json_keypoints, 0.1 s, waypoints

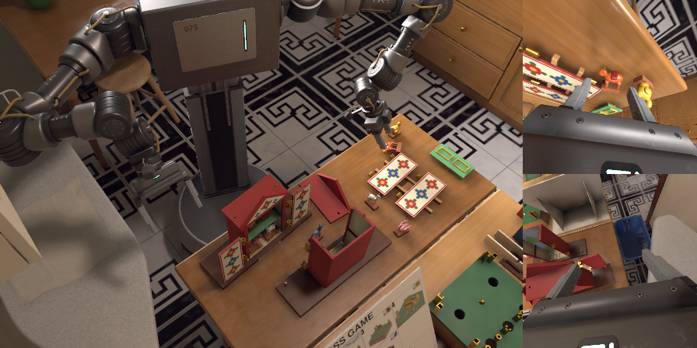R 542 -205 341, 67 24 -71, 34 -94 0, 110. L 259 523 58, 30 37 -88, -78 62 0, 65. Base. Camera 1151 -151 1314, -56 15 -82, 27 96 -1
{"right": {"points": [461.7, -234.4, 425.8, 519.3, -144.3, 341.0, 563.8, -266.5, 341.0]}, "left": {"points": [223.3, 478.3, 163.3, 226.3, 549.2, 57.6, 292.6, 496.2, 58.0]}, "base": [0.0, 0.0, 0.000]}

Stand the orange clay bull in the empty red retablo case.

{"right": {"points": [462.1, -234.7, 425.4, 519.4, -144.3, 340.8, 564.5, -266.2, 340.9]}, "left": {"points": [230.4, 489.7, 131.7, 233.8, 560.4, 25.9, 299.8, 507.0, 26.3]}, "base": [0.0, 0.0, 0.001]}
